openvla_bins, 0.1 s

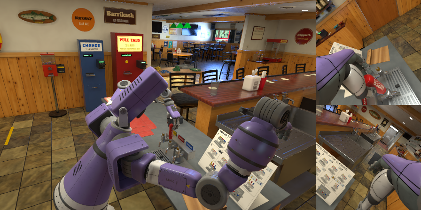R 411 137 667, 11 85 52, 79 -39 47, 96, tips 15 -12 123, 21 106 124, 4 106 125, -12 107 122. L 91 142 1196, -7 92 38, -60 -34 72, 33, tips 15 -22 124, 24 -71 125, 6 -71 125, -10 -41 65. Base. Camera 881, 4 -93 -38

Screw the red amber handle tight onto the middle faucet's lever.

128 128 128 128 128 128 255 128 128 128 128 128 128 128 128 128 128 128 128 128 128 128 130 100 116 84 128 128 128 128 128 128 128 128 128 128 128 128 128 128 128
